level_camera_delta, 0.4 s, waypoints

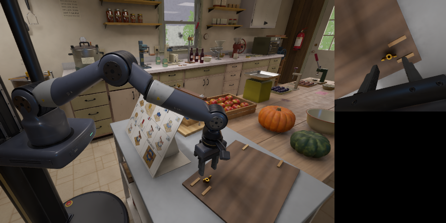R 149 463 451, -1 100 0, -87 -1 -49, 53. Base. Camera 541, -1 43 90, 100 1 0

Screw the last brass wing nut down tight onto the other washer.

R503547500501497499500 B500500500
